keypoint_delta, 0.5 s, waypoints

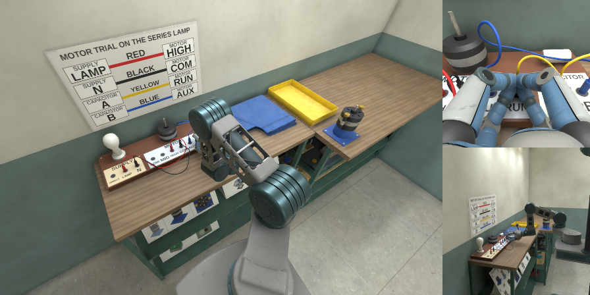R -101 690 693, -52 27 81, 68 70 20, 3, tips 0 -8 155, 8 0 155, 0 14 157, -13 0 157. Base. Camera 750, 0 74 67, 100 0 0

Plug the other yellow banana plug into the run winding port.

R499500500490488496514512504t500488503i511500503m500506501r493500501 B500500500
